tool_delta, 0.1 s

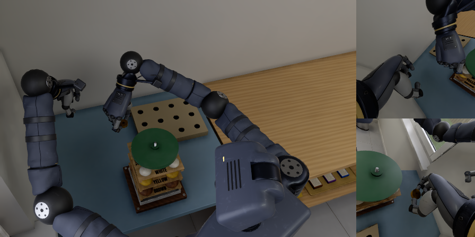R -128 918 726, 0 100 0, -41 0 -91, 13, tips 17 27 106, 17 64 108, 7 45 63, -10 42 56, -22 42 51. L -267 822 716, 15 99 -5, -5 -4 -100, 24, tips 16 -20 106, 16 -74 108, 6 -43 74, -10 -40 66, -21 -39 60. Base. Camera 1199, 5 77 64, 100 -7 0

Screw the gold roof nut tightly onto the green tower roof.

R532506481500500495487t499502498i502492496m500500500r500500500l501500500 L501500500500500500499t500500501i500501500m500500499r500500500l500500500 B500500500
